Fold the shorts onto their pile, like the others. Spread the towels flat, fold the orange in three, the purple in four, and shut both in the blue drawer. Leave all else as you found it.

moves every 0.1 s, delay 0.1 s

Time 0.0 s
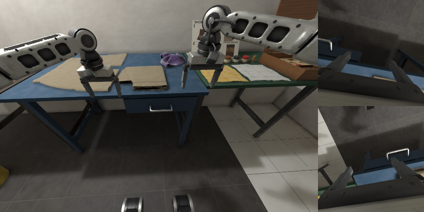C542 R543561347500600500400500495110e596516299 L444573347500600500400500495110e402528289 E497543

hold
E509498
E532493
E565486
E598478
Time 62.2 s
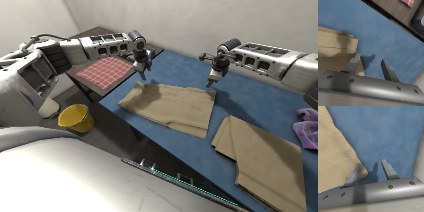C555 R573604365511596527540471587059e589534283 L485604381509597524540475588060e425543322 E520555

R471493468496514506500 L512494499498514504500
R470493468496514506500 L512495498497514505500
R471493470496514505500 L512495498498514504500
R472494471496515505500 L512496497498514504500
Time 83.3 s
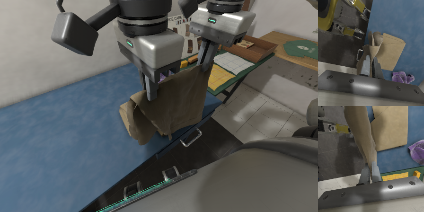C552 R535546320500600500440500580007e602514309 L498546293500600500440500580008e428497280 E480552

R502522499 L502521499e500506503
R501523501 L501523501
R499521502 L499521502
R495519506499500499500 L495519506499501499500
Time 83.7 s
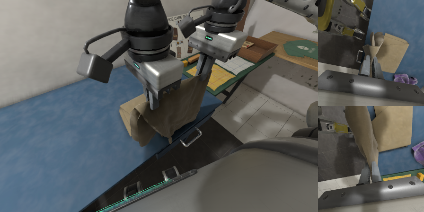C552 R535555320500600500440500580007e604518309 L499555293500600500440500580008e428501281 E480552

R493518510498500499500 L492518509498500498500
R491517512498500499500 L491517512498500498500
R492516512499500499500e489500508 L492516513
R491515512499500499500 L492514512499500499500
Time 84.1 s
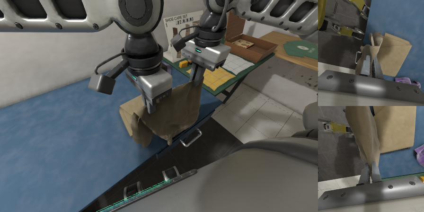C552 R533562324502600497440503580007e602520311 L496562297502600498440503580008e425505282 E480552

R491513513499501499500 L491513512498500499500
R491513513498501499500 L490513513498501499500
R491513513498500499500 L490513514498501499500
R490513514499500499500 L490513513498500499500
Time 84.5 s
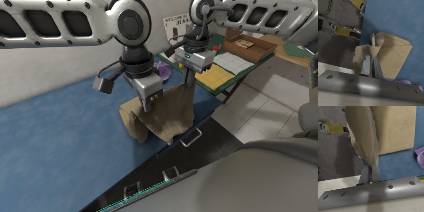C552 R528569330503600495441506580007e595521316 L492569303503600495440506580008e422512282 E480552

R489512514499500499500 L490513513498500498500
R490512514498500499500 L490512514
R490513514498500499500 L490512514499500499500
R490513513499500499500 L490513513498500499500e498505500
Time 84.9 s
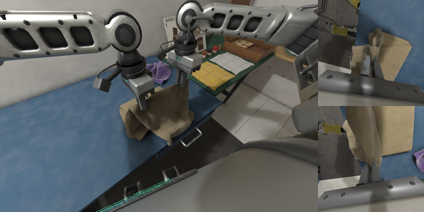C552 R524575336505600492440510580007e589523320 L488575309505600493441509580008e419516282 E480552

R490512513499500498500 L490513513e496506499
R491512513 L490512514499500499500
R491513513499501499500 L490512514498500498500
R491513513498500499500 L491512513
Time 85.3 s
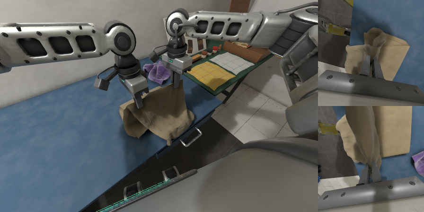C552 R520580341507599490440512579007e584524322 L484580314507599490440512579008e418519282 E480552

R490512514498500499500 L491513513498501499500
R490513514498500499500 L490513513498501499500
R490513513 L490513513
R490513513499500499500 L490513513499500499500
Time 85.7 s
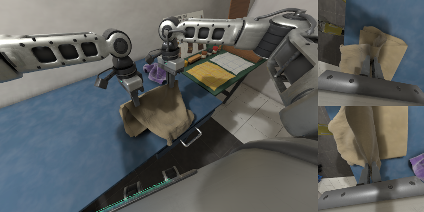C552 R516585347509599487441516579007e577527325 L480585320509599487441515579008e418523283 E480552

R491512513499500498500 L491513513499500498500
R491513514499501498500 L491513513498500498500
R490513513499500499500 L490513513
R490513513498500499500 L490513513499500499500
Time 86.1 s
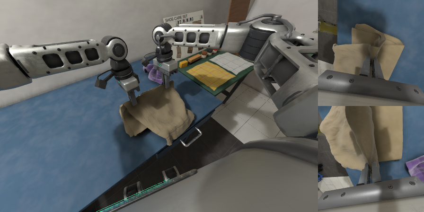C552 R511592353511598485441519579007e567530328 L475592326511598485441519579008e419529283 E480552

R490513513 L490513513499500499500
R490514513499500499500 L491513513498500499500
R491513513499500499500 L491513513498500499500
R491513513499500499500 L491513513e509506504
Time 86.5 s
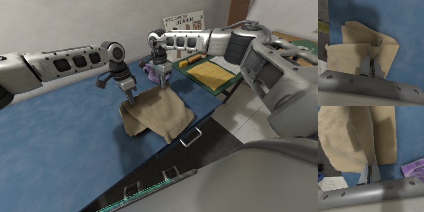C552 R507597359512598483441521578007e558533328 L471597332512598483441521578008e422533284 E480552

R490513513 L490513514499500499500e510506504
R490513514499500500500 L490513514
R490513514 L491513513
R491511513500500499500 L492511512500501499500
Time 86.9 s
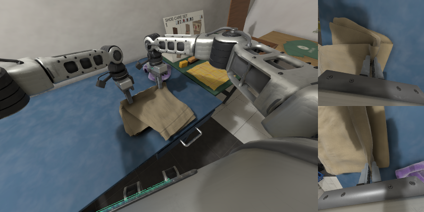C552 R503602364513597481442523578007e550536328 L467602337513597481441523578008e425535285 E480552

R493509511 L492510511
R494508509 L494508509500500500500
R496506506 L496506506
R498503504 L498503503
